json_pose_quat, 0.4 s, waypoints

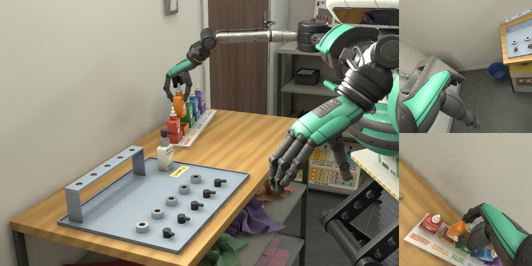R 471 -607 137, -1 0 -100, 91 -41 -1, 26, tips 14 26 124, 23 67 125, 6 66 126, -10 43 56, -22 42 51. L 370 363 274, 0 0 -100, -100 0 0, 96, tips 15 12 123, 21 -106 124, 4 -106 125, -13 -107 122, -28 -104 102. Base. Camera 653 1094 636, -14 -93 -34, -99 16 -3
{"right": {"position": [0.471, -0.607, 0.137], "rotation": [0.003, -0.840, -0.543, 0.002], "gripper": 0.026, "thumb": [0.014, 0.026, 0.124], "index": [0.023, 0.067, 0.125], "middle": [0.006, 0.066, 0.126], "ring": [-0.010, 0.043, 0.056], "little": [-0.022, 0.042, 0.051]}, "left": {"position": [0.370, 0.363, 0.274], "rotation": [0.000, 0.707, -0.707, 0.000], "gripper": 0.096, "thumb": [0.015, 0.012, 0.123], "index": [0.021, -0.106, 0.124], "middle": [0.004, -0.106, 0.125], "ring": [-0.013, -0.107, 0.122], "little": [-0.028, -0.104, 0.102]}, "base": [0.000, 0.000, 0.000]}

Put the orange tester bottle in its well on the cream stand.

{"right": {"position": [0.471, -0.606, 0.118], "rotation": [0.001, -0.841, -0.541, 0.001], "gripper": 0.011, "thumb": [0.017, 0.057, 0.112], "index": [0.022, 0.051, 0.120], "middle": [0.006, 0.050, 0.119], "little": [-0.021, 0.041, 0.051]}, "left": {"position": [0.370, 0.364, 0.274]}}
